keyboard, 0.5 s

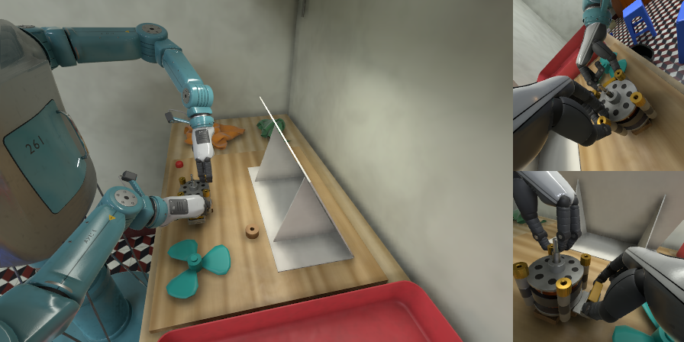R -157 475 458, -2 84 55, 98 -9 17, 18, tips 14 23 124, 16 68 125, 6 45 62. L -144 436 561, 1 100 0, -28 0 96, 8, tips 14 -35 124, 23 -57 125, 6 -57 125. Base. Camera 547, 0 60 80, 100 -1 0

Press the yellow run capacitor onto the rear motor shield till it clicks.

R> a1 f2 s3 j2 x15 L> x8
